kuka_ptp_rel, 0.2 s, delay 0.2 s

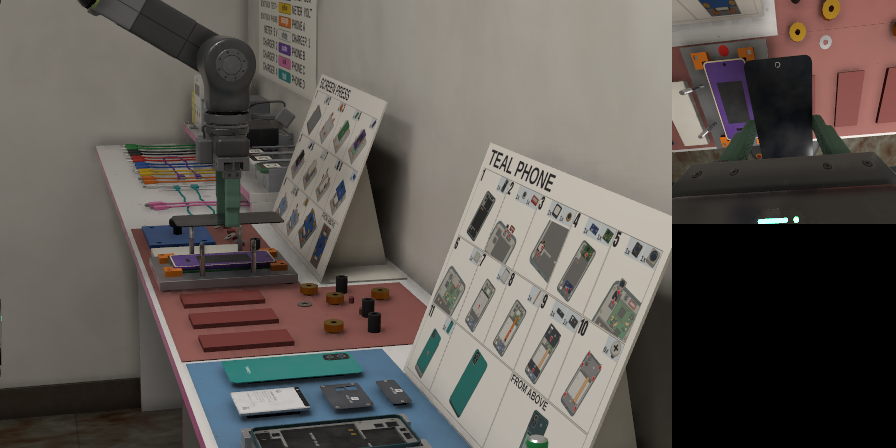R joints -1 28 92 0 59 3, 507 -58 125, 0 0 -100, -2 -100 0, 72. Torso joints 354. Base. Camera 207 -1673 498, 27 93 -23, 96 -28 1

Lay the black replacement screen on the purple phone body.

PTP_REL {A1 -3.78, A2 2.19, A3 0.63, A4 0.00, A5 -2.82, A6 3.78}
GRIP(67.5)
